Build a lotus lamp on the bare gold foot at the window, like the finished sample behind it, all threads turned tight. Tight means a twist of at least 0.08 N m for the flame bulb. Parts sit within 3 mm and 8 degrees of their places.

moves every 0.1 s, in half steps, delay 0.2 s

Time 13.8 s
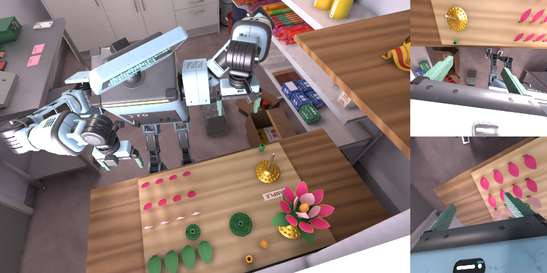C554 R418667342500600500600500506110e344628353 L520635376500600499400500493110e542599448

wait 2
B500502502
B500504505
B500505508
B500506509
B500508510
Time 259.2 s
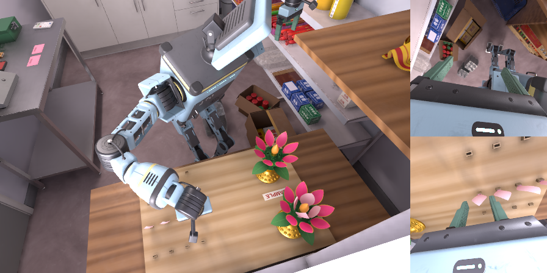C554 R480698308495599516404500473047e418641341 L584635493500600500425500434110e570609564

hold
hold
R500518503
R498538507
R496544508503500500500
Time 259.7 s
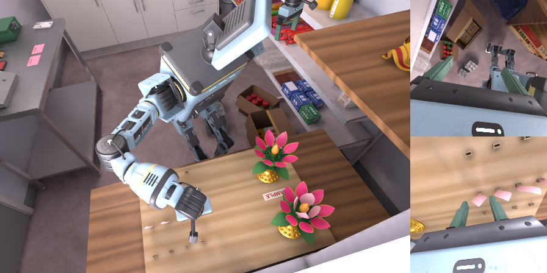C554 R480698308496599516404500473047e418642341 L584635493500600500425500434110e570609564

R498536507
R498520504
hold
hold
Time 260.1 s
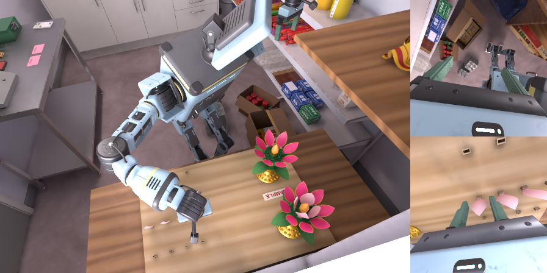C554 R480706310495598518404500473047e418645341 L584635493500600500425500434110e570609564

R502500499499500498482
hold
R500500500500500500500
hold
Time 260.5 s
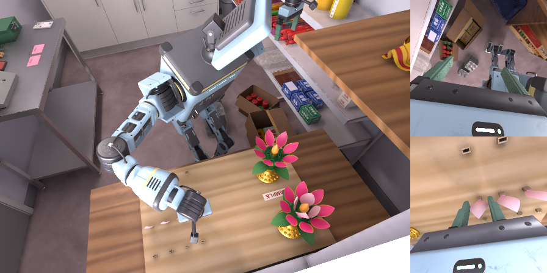C554 R480707310496598517404501473037e417645341 L584635493500600500425500434110e570609564

hold
hold
R500484500
R500466497
R500458497500498500500
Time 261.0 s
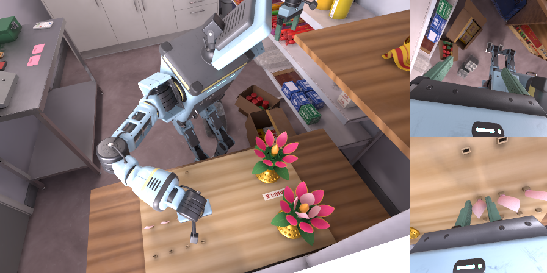C554 R480706310496598517404500473032e417644341 L584635493500600500425500434110e570609564

R503456500500494500500e508476501
R511446507500476500500e510474502
R521434516498454501500e520474499
R534428529498430501500e530468499
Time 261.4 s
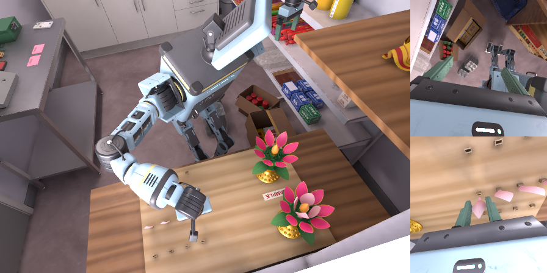C554 R480697310495598517405501469032e418640342 L584635493500600500425500434110e570609564

R544424539500408500500e540462499
R550430542500398500500e541464500
R552438543499398498500e541468500
R552448543499398498500e540472501
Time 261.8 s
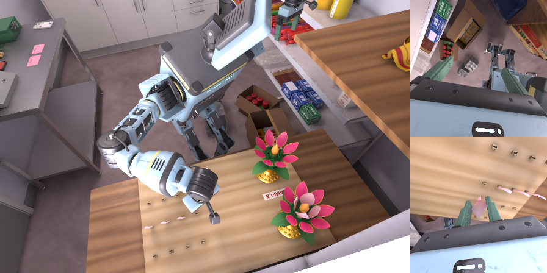C554 R488681316487599511438500422032e426632341 L584635493500600500425500434110e570609564

R552452543499398498500e538474503
R555456543502396499500e539476504
R556460544502398499500e539478504
R558464543502398499500e539482504
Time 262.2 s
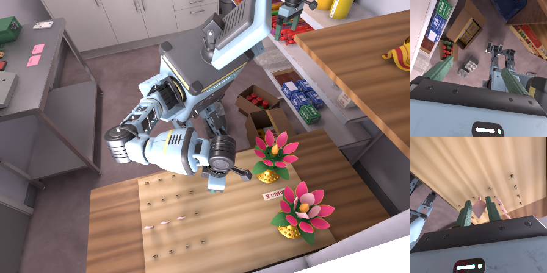C554 R500669326485599498512499401032e435626342 L584635493500600500425500434110e570609564

R558466543502398499500e539484504
R559470545503396500500e539488504
R560472546503396500500e539490504
R559478545503398500500e538496503
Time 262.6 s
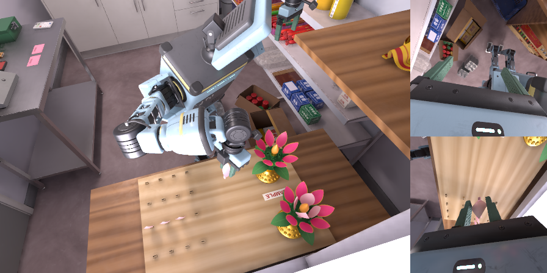C554 R513661336491599489579500438032e444623343 L584635493500600500425500434110e570609564

R560480546503398500500e539496504
R562486545503396500500e544502503
R562492545503396500500e547504504
R562500545503398500500e549508504
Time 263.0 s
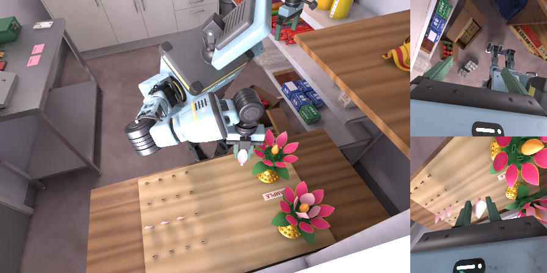C554 R527656346501599487599500512032e454622344 L584635493500600500425500434110e570609564

R561508544503400500500e552514504
R559526538501402502500e551522503
R554540531501412502500
R539546520501436502500
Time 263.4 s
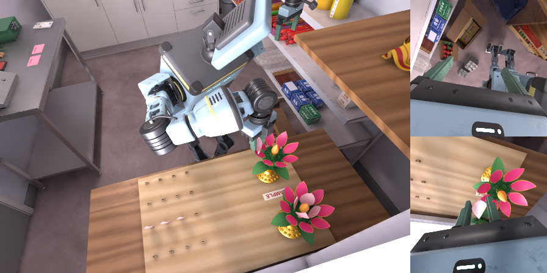C554 R540657356508599493562500578032e465625345 L584635493500600500425500434110e570609564

R522542508500460500500
R510526502500480500500
hold
hold
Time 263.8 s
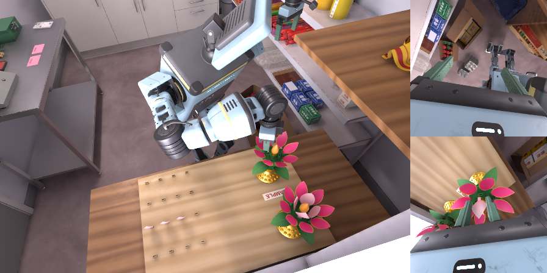C554 R548666359510600498523500597032e470631344 L584635493500600500425500434110e570609564

R500500500
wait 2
R500502500499500498500
R498506501
R498510504499498498500
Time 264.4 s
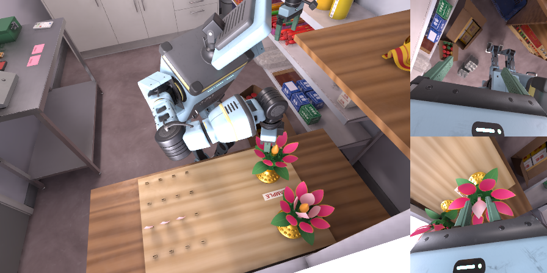C554 R548666359510600498523500597032e470631344 L584635493500600500425500434110e570609564

R498512504
R501510502
R504510499
R504510499
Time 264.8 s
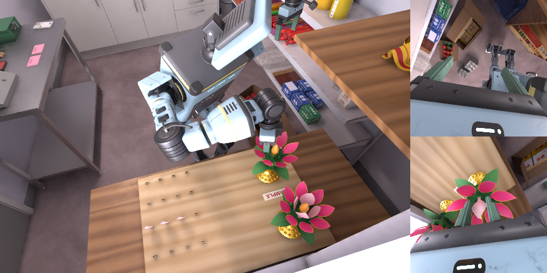C554 R548668360511599497522501598032e469632344 L584635493500600500425500434110e570609564

R502510499
R500508500
R500508500
R500508500
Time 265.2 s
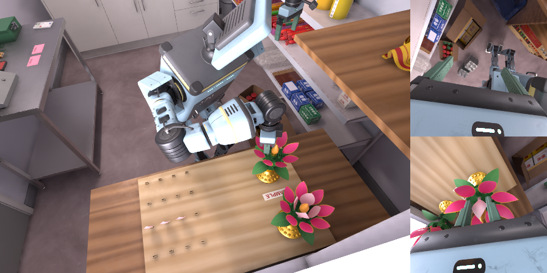C554 R548671360511599497522501598032e470633343 L584635493500600500425500434110e570609564

R498506501
hold
hold
R500500500
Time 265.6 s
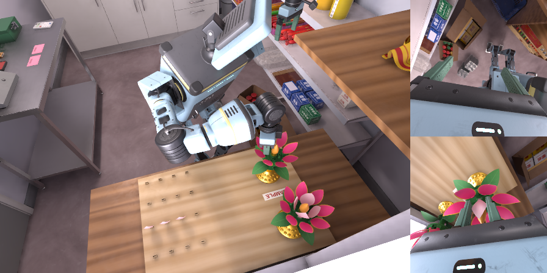C554 R548672360511599497522501598032e469633343 L584635493500600500425500434110e570609564

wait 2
R500500500502500499514
hold
R500500500500500500500
hold
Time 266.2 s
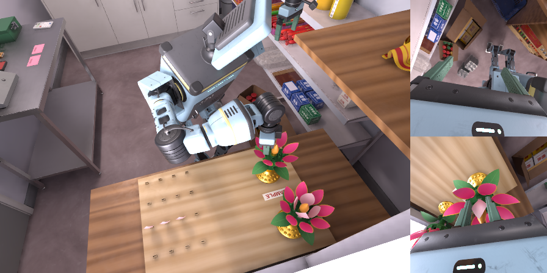C554 R548672360511599498522500598039e469634343 L584635493500600500425500434110e570609564

R500492500
R497476500500502500500
R484464500500518500500
R466460499500540500500
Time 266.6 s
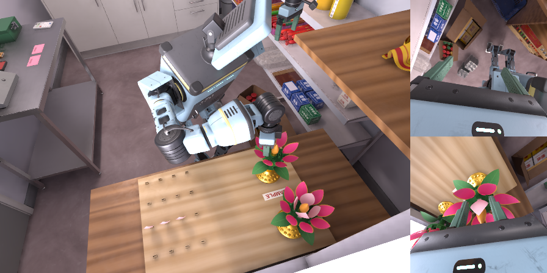C554 R548671360511599497522500598046e469633343 L584635493500600500425500434110e570609564

R443466497499564498500e453466499
R424478492499586498500
R414490482499598498500
R413502475500602500500
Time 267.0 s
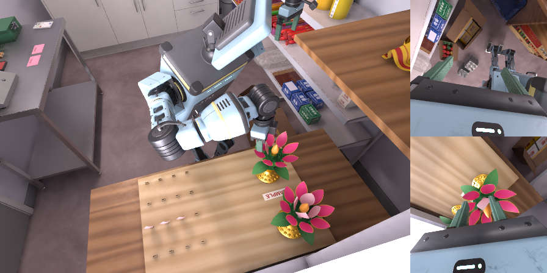C554 R539663359510599493556500583046e460627343 L584635493500600500425500434110e570609564

R417510464500604500500e431494497
R422512457499602498500e432498498
R424516451499602498500e438504499
R429520447498602501500e443508500
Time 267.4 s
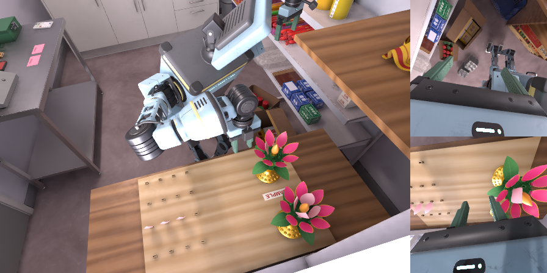C554 R520664353503599487598500520046e444626342 L584635493500600500425500434110e570609564

R434524443498602501500e449512500
R438526439498602501500e453518499
R440526438498602501500e457516501
R441528437498602501500
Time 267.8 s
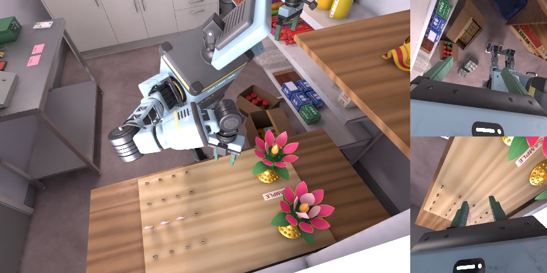C554 R504668341492599488583500445046e432628342 L584635493500600500425500434110e570609564

R443528436497602500500
R443532436498602501500
R444534440498600501500
R444538440498600501500e467522504
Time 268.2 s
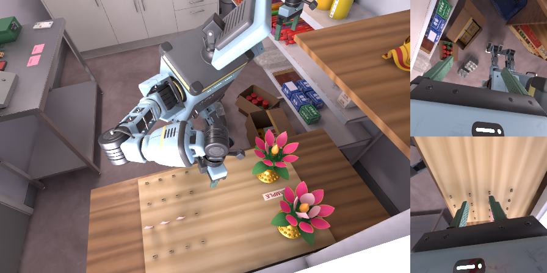C554 R491675327485599497520500402046e424634342 L584635493500600500425500434110e570609564

R442540441500600500500e468518505
R441544442501602502500e467522506
R442550447501600502500e465526508
R444554453500596500500
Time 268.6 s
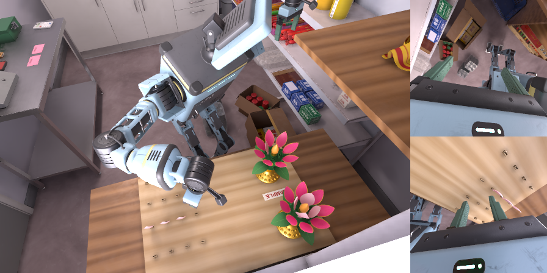C554 R478683314487599509446500416046e416639343 L584635493500600500425500434110e570609564

R454550465500576500500
R469544481498548501500
R484532493498526501500
R495514497500510500500
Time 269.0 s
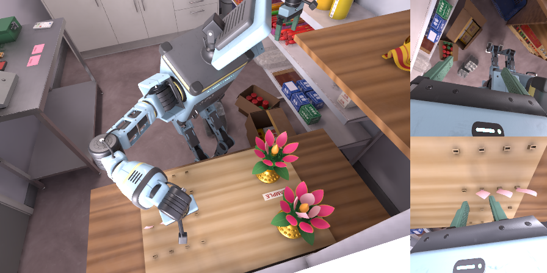C554 R467695305494598517406500466046e410644344 L584635493500600500425500434110e570609564

hold
R500500500500500500500
hold
hold
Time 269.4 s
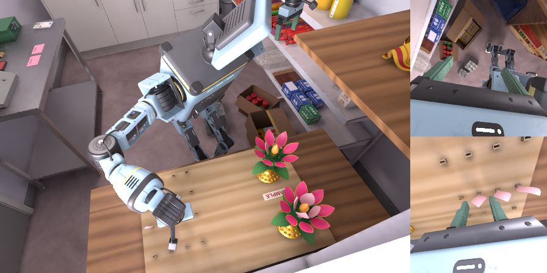C554 R465698304495598517404500473046e409645344 L584635493500600500425500434110e570609564

hold
R499518506
R499536508
R496542508
R497534505
R498520504
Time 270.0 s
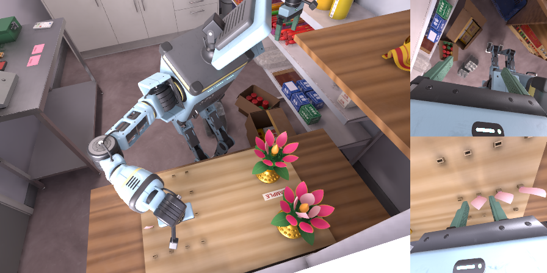C554 R465703305495598517404500473046e408647345 L584635493500600500425500434110e570609564

hold
hold
hold
R500500500502500499483
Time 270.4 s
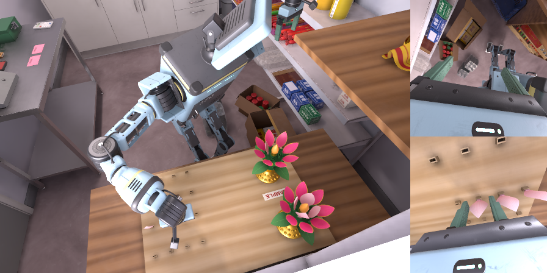C554 R465707306495599517404500473046e407648345 L584635493500600500425500434110e570609564

hold
hold
hold
hold
hold
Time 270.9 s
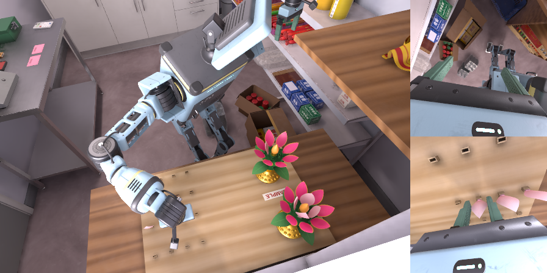C554 R465707306496598517404501473033e407648345 L584635493500600500425500434110e570609564

R502484499
R503466497
R504456499
R511456504498496501500e507482499
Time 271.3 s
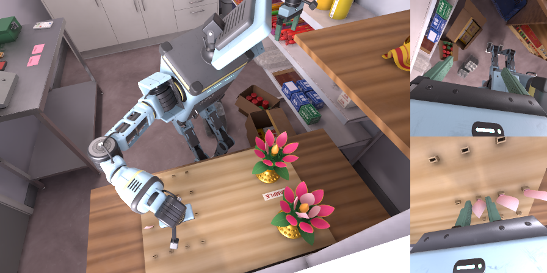C554 R465704306496598517404501473032e408647345 L584635493500600500425500434110e570609564

R535450515498488501500e523470494
R563442527500482500500
R584436537500476500500
R596434543497472500500
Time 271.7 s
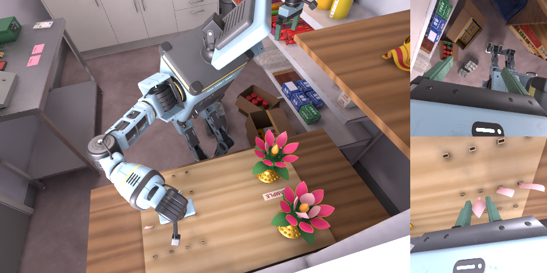C554 R471693308495599516405500468032e413642343 L583635493500600500425500434110e570609564

R602432546497468500500
R603434548499468498500
R604438550499468498500e586456498
R604440550499468498500e593452504
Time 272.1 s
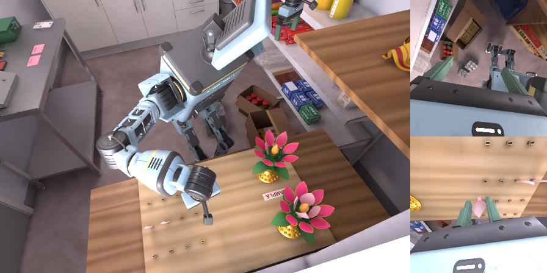C554 R492679317492599513415500448032e429633341 L584635493500600500425500434110e570609564

R607442550499468498500
R605446551499468498500
R610448553499468498500
R610450553499468498500
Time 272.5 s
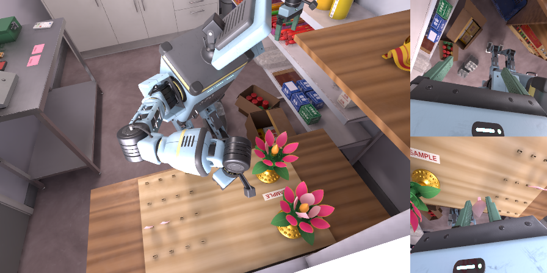C554 R515665328490599510430500428032e451624343 L584635493500600500425500434110e570609564

R611458555497466497500
R610466557499466496500e610478550
R612476559500466497500
R610492560499466498500
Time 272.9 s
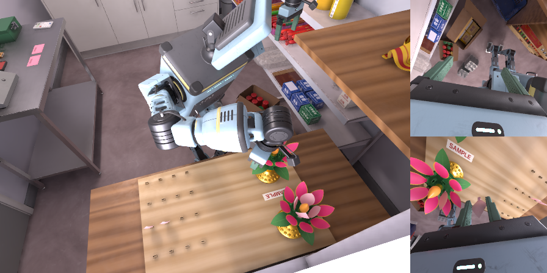C554 R540655340489599506451500413032e475619352 L584635493500600500425500434110e570609564

R592528557499472498500
R566560550500478497500
R531564529500486497500
R504550512499492498500
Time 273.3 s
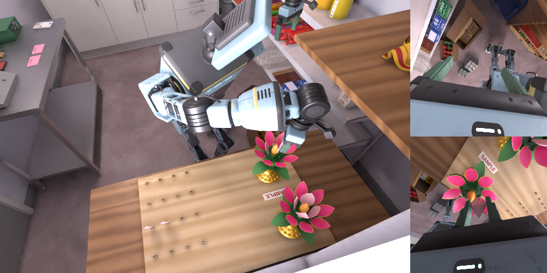C554 R562657353489599503472500404032e494622362 L584635493500600500425500434110e570609564

R497528503
R497510500
hold
hold
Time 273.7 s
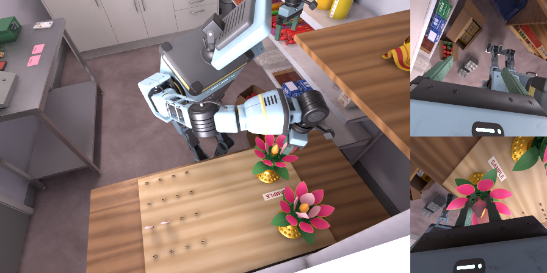C554 R564666356490599502478500403032e494625360 L584635493500600500425500434110e570609564

hold
R500502500
R501506502499502498500
R504510502
R501512502
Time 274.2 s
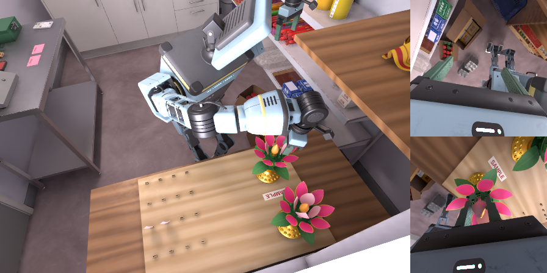C554 R564667356490600502477500403032e493625359 L584635493500600500425500434110e570609564

R496510501
R493510501
R496510501
R500510500
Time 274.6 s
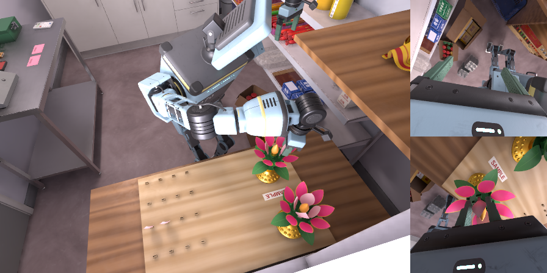C554 R563669356491600502477499403032e492626358 L584635493500600500425500434110e570609564

R502510499
R502508499
R500506500
R500504500
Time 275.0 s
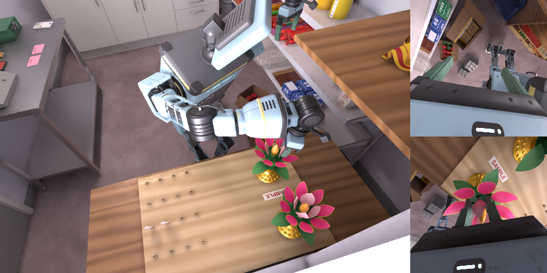C554 R563671356491600502477499403032e492627358 L584635493500600500425500434110e570609564

hold
hold
hold
hold
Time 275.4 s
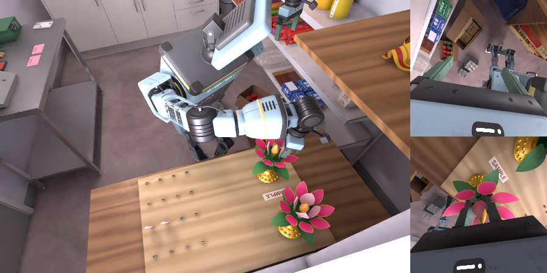C554 R563672356491600502477499403032e492627358 L584635493500600500425500434110e570609564

hold
hold
hold
hold
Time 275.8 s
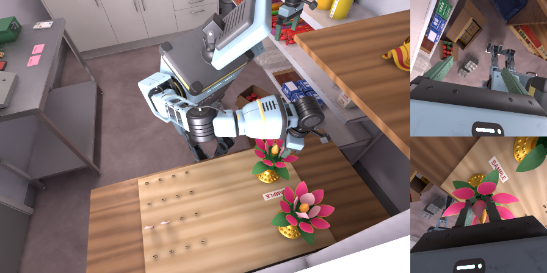C554 R563672356491600502477499403032e492627358 L584635493500600500425500434110e570609564

R500500500500500500514
hold
hold
hold
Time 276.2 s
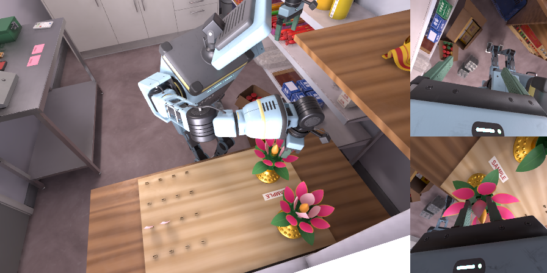C554 R563672356491600502477499403046e492627358 L584635493500600500425500434110e570609564

hold
R500486500
R502468499
R492452493500504500500
R476442486500508500500
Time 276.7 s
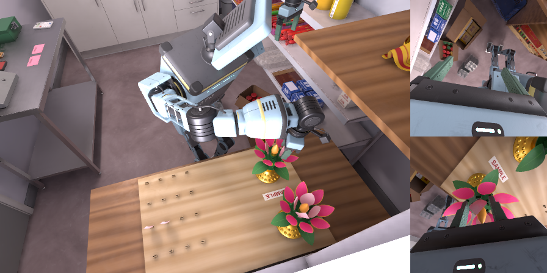C554 R563670356490600502477499403046e493626359 L584635493500600500425500434110e570609564

R445444467500516500500
R410454449501524502500e421470463
R390474440503530503500e400478455
R386492438500532503500
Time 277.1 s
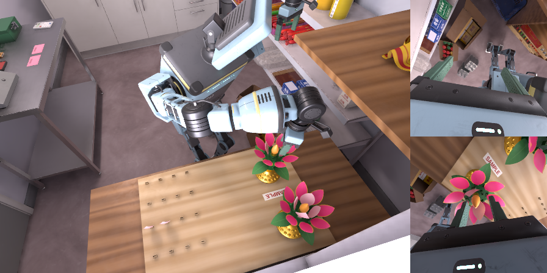C554 R555658351491600503468499405046e482620355 L584635493500600500425500434110e570609564

R384508439500532503500
R384516439503530503500
R384522439503530503500
R385526441501530502500
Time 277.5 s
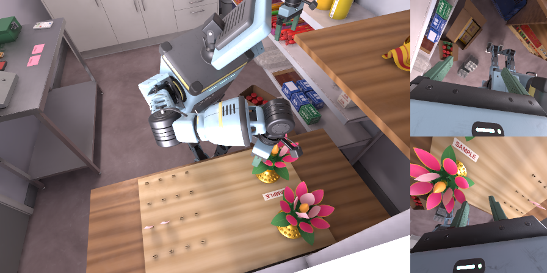C554 R529657337490599506446499416046e458621345 L584635493500600500425500434110e570609564

R387532442501532502500e398526488
R390536443501530502500e404526495
R390538443503530503500
R388542444503530503500
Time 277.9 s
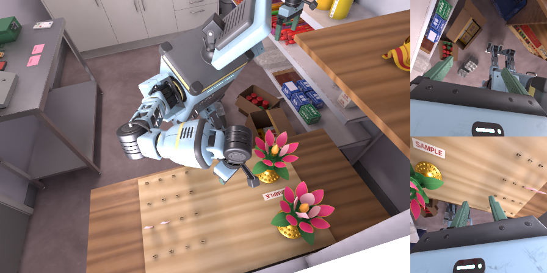C554 R504664324491599509428500431046e435627342 L584635493500600500425500434110e570609564

R392548446501528502500
R393552447501528502500
R395558449501528502500
R399562451501528502500e440534518
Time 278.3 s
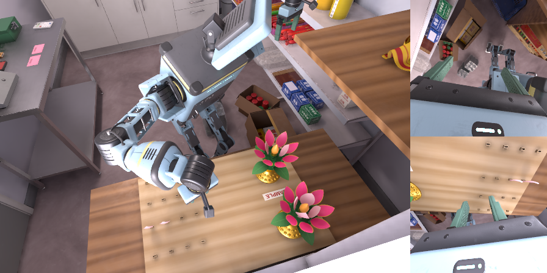C554 R479674312492599513414500449046e416636343 L584635493500600500425500434110e570609564

R405570456501526502500
R417572464500522500500
R441566478500516500500
R468552489500510500500
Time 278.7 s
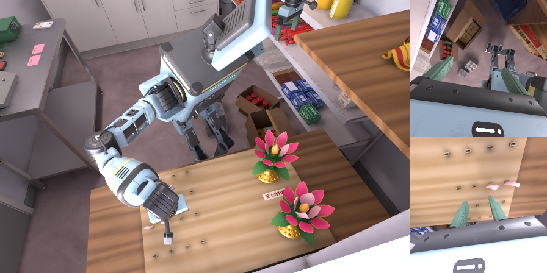C554 R457688302495599516406500467046e404645347 L584635493500600500425500434110e570610563

R489530499
R497512500
R500502500
hold
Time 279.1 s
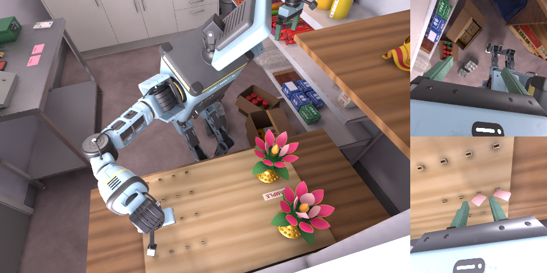C554 R451698300496599516404500473046e402648348 L584635493500600500425500434110e570610563

hold
R499518506501500502500
R499536508503500500500
R498540507
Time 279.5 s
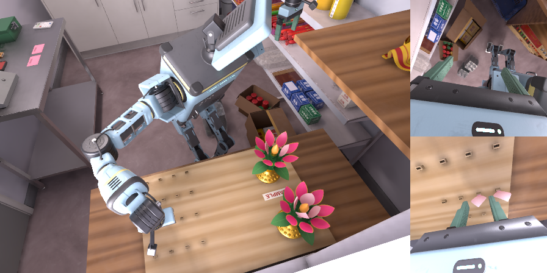C554 R451699301495599517404500473046e401648348 L584635493500600500425500434110e570610563

R498534507
R498520504
hold
hold
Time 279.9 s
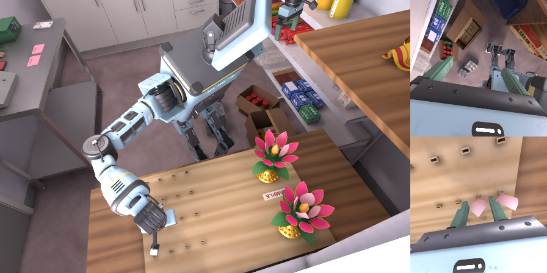C554 R450706302495598517404500473046e400650349 L584635493500600500425500434110e570610563

R500500500500500500484
hold
hold
hold
hold
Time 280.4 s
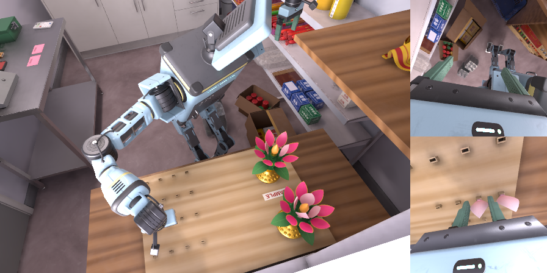C554 R450706302496598517404500473036e400650349 L584635493500600500425500434110e570610563

hold
hold
R502484499
R502466499
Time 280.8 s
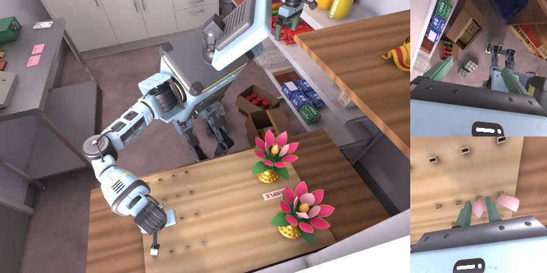C554 R450707302496598517404500473032e400650349 L584635493500600500425500434110e570610563

R504458499
R513456503500502500500
R536448512498506501500e516472495
R562440522498508501500e527470489
